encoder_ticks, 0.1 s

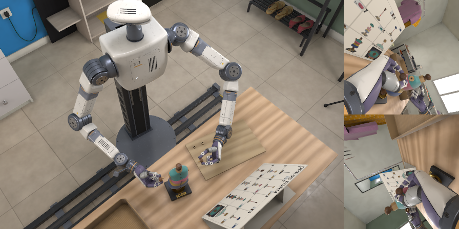R joints -7 28 -13 99 124 -11 50, 556 -198 226, 60 64 48, 69 -11 -72, 9, tips 16 31 124, 15 64 125, 7 46 62, -10 43 56, -22 41 51. L joints 55 35 -97 70 42 40 124, 585 33 220, -13 -98 17, -98 15 15, 8, tips 15 -32 124, 16 -65 125, 7 -45 63, -10 -42 56, -22 -41 51. Torso joints 760. Base. Camera 1061 -454 1673, -45 29 -84, 55 84 0
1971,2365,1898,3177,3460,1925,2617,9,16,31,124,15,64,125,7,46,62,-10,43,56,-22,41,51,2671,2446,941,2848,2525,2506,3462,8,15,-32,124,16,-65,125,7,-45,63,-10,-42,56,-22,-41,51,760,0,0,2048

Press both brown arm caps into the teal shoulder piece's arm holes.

1970,2364,1899,3177,3460,1923,2616,0,18,49,118,19,46,119,7,46,62,-11,43,56,-21,41,51,2640,2377,969,2778,2551,2568,3491,0,17,-49,118,18,-48,120,7,-44,63,-10,-43,56,-21,-41,51,760,0,0,2048
